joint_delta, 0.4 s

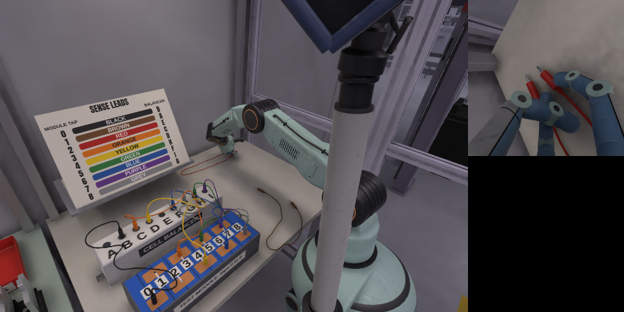R joints 6 62 60 -57 49 -72, 674 -234 28, 18 -66 -73, -18 70 -69, 28, tips 0 28 102, 17 10 147, -16 10 147. Torso joints 279. Base. Camera -166 573 742, 61 -58 -54, -68 -73 3

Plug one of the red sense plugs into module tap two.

R503518485495495500501t500500499i500501501m499501501 B500500500
